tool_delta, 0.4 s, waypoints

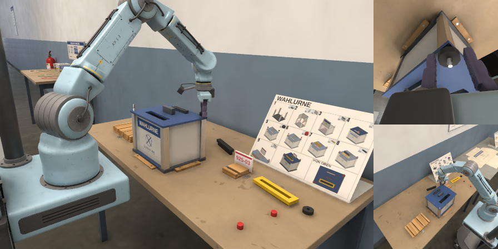R 69 286 1068, 1 100 0, 7 0 -100, 40. Camera 1297, 0 31 95, 100 -1 0

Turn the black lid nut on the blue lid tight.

R485508500501500391500
